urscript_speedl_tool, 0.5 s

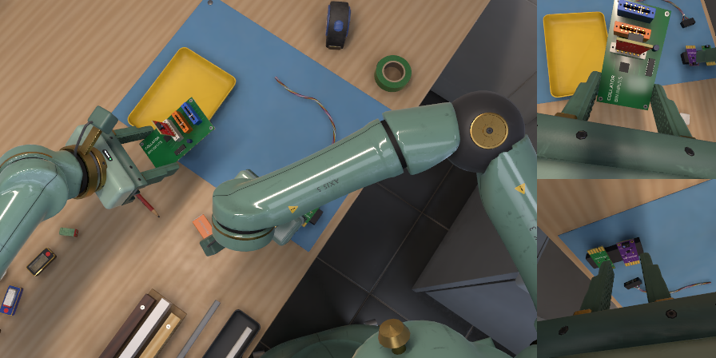R 18 875 170, 22 94 25, -75 0 66, 33. L -165 809 234, 56 72 40, 58 1 -82, 59. Camera 938, 0 97 23, 100 0 0

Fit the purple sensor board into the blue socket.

speedl(in_tool([0.013, 0.003, 0.076, -0.02, 0.00, -0.06]), a=5) # right
rq_move(179) # right
speedl(in_tool([0.000, 0.000, 0.000, 0.00, 0.00, 0.00]), a=5) # left
rq_move(142) # left
